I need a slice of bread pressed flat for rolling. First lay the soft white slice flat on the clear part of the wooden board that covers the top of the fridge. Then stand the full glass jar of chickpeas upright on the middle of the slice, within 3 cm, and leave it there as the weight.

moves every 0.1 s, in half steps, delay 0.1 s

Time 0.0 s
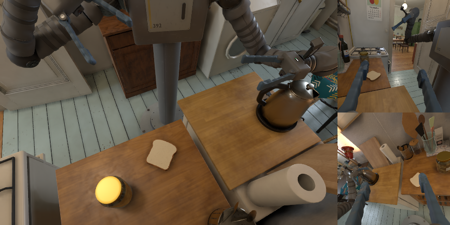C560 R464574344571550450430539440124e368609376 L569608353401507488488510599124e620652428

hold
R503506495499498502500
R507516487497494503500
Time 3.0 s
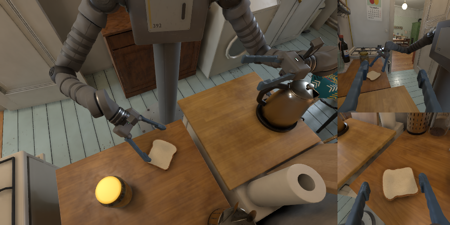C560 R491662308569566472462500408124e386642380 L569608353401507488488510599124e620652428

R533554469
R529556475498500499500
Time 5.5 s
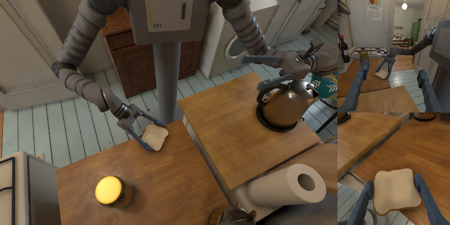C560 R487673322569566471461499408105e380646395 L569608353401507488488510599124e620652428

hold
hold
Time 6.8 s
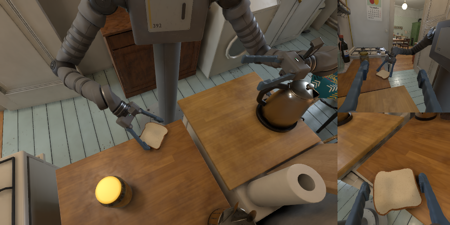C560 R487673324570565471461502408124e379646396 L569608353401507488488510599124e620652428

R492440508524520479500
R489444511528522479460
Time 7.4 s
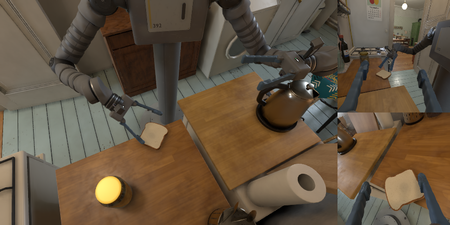C560 R484660326576558472447532422098e376646402 L569608353401507488488510599124e620652428

R484500514529524475471e505524553
R484498514529524475500e508526554
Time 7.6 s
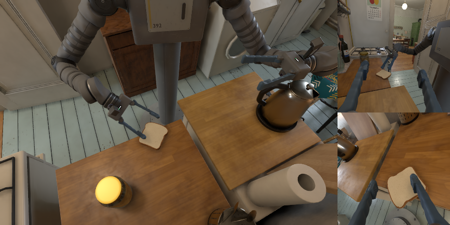C560 R483660327578556472445540427084e376647404 L569608353401507488488510599124e620652428

R484498514529524475500
R484500514529524477500
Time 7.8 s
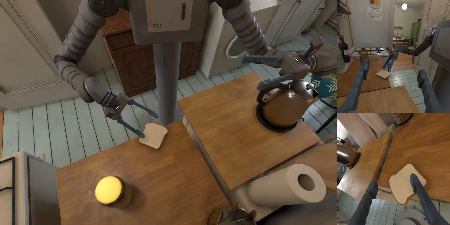C560 R481660329580552471443551435079e377649409 L569608353401507488488510599124e620652428

R484500514529524475500
R484500514529524477500
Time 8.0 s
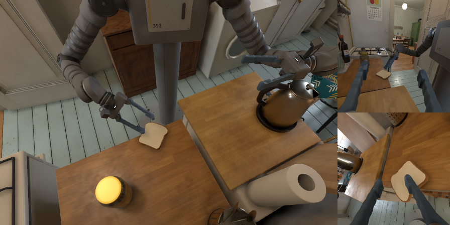C560 R480660330582549470443560444056e378651413 L569608353401507488488510599124e620652428

R482498514529524475500
R482498514531524477500
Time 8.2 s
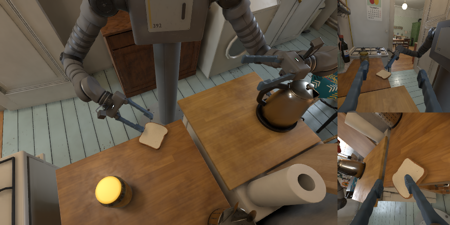C560 R478660331583546468444569454056e379653418 L569608353401507488488510599124e620652428

R482500512531524475500
R484500512529524475500
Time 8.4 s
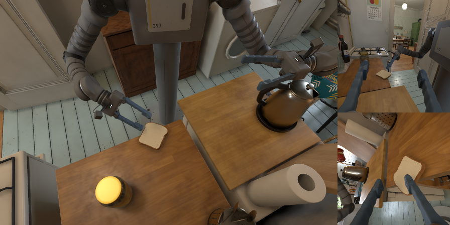C560 R476660333584542465447579468056e380655425 L569608353401507488488510599124e620652428

R484500512529524475500
R484498514529524477500
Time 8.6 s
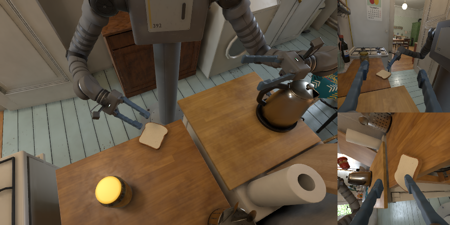C560 R475660334584539463452585479056e382657430 L569608353401507488488510599124e620652428

R482498514529524477500
R482500514529524477500
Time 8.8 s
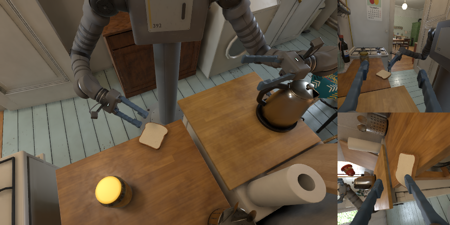C560 R473660335584536460457590490056e384658435 L569608353401507488488510599124e620652428

R484500512529522477500
R487500511526520480500
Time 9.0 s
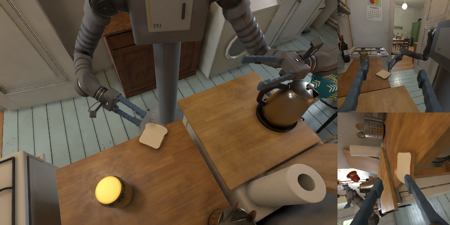C560 R472660336584534457463593501056e387660440 L569608353401507488488510599124e620652428

R490500508519516484500
R492500506513510489500
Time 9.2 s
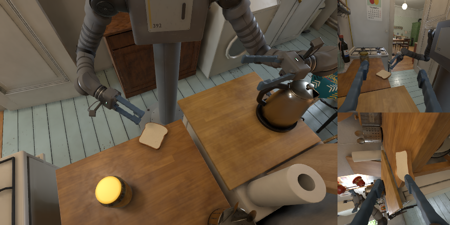C560 R470660337583532455469595510056e389660443 L569608353401507488488510599124e620652428

hold
hold
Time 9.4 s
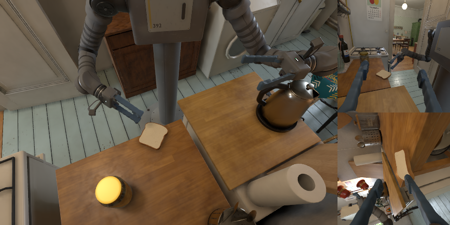C560 R470660337583531453472595514056e389661444 L569608353401507488488510599124e620652428

hold
R502514499
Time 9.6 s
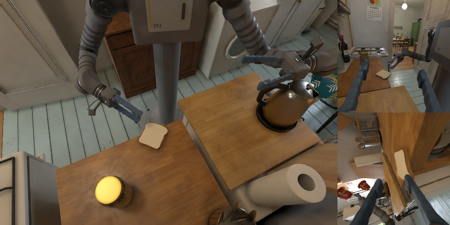C560 R470660337583531453473595515056e390661444 L569608353401507488488510599124e620652428

R504532499
R507560496
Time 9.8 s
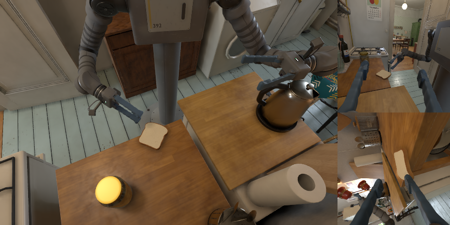C560 R470661337583531453473595515056e390661444 L569608353401507488488510599124e620652428

R512578493
R527572482e540524498
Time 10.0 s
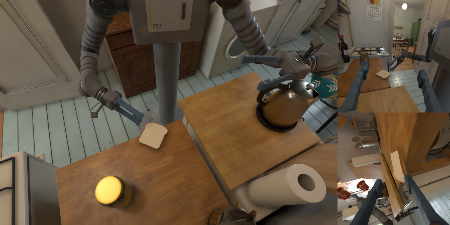C560 R471668337583531454473595515056e392662446 L569608353401507488488510599124e620652428

R542552476e542528482
R546528473e538526473
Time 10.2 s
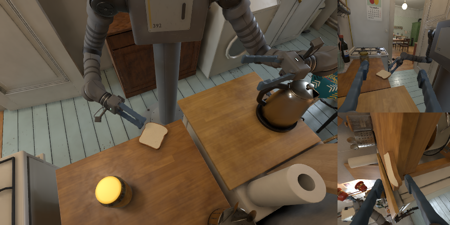C560 R473673336583531454473595515056e394663446 L569608353401507488488510599124e620652428

R539514477e526518474
R524506486e514510485
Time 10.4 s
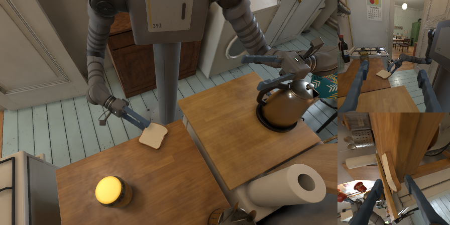C560 R477675333583531454473595515056e398666443 L569608353401507488488510599124e620652428

Re506504493
hold
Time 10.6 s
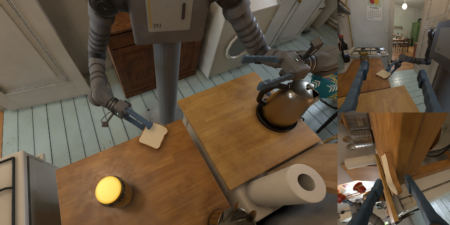C560 R479675332583531453473595515056e399667441 L569608353401507488488510599124e620652428

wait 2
R500500500500502500460
R500500500500502500460
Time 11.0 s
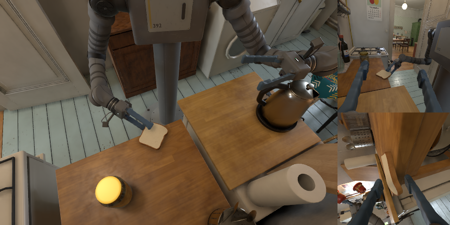C560 R479675332583531453473595515056e399667441 L569608353401507488488510599124e620652428

R500500500500500500460
hold
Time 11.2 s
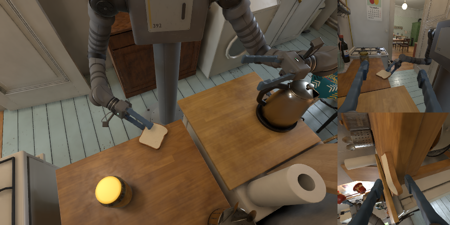C560 R479675332583531453473595516056e400667441 L569608353401507488488510599124e620652428

hold
R500500500500500500465
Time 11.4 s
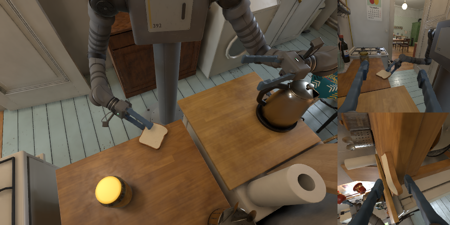C560 R479675332583531453473595515033e399667441 L569608353401507488488510599124e620652428

hold
hold
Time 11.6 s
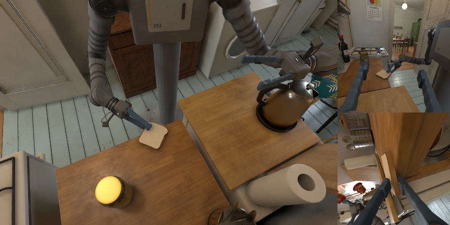C560 R479675332583531453473595515016e399667441 L569608353401507488488510599124e620652428

hold
R500500500500500500497
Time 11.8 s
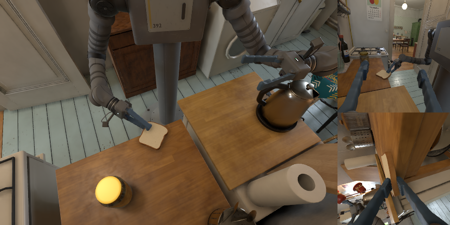C560 R479675332583531453473595515010e399667441 L569608353401507488488510599124e620652428

hold
hold
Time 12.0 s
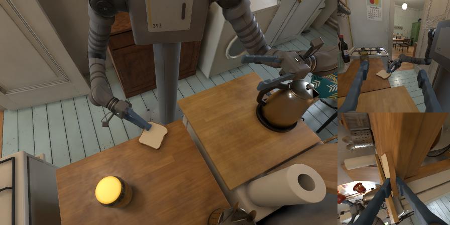C560 R479675332583531453473595515004e399667441 L569608353401507488488510599124e620652428

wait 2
R502488501501500502500
R502472499503500505500
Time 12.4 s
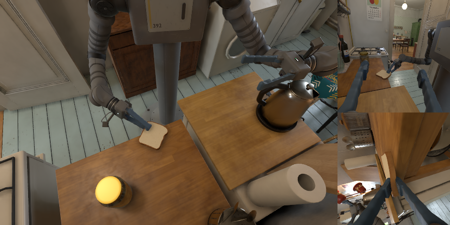C560 R479675332583531453473595515004e399667441 L569608353401507488488510599124e620652428

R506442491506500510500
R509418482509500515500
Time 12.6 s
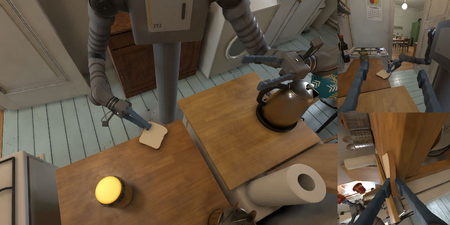C560 R480673332582533454471594516003e398667438 L569608353401507488488510599124e620652428

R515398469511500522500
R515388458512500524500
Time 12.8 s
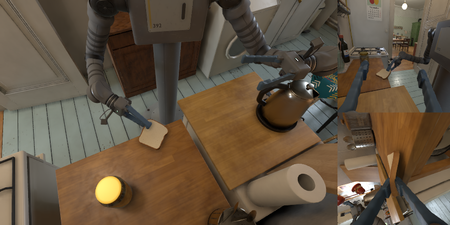C560 R480667331581536454468593518005e397666435 L569608353401507488488510599124e620652428

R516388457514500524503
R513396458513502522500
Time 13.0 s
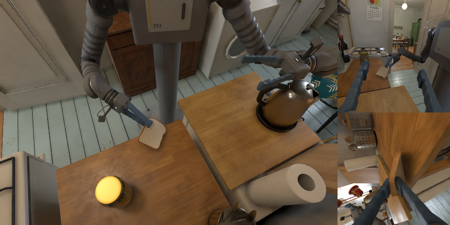C560 R482655326577546456460589522007e392662414 L569608353401507488488510599124e620652428

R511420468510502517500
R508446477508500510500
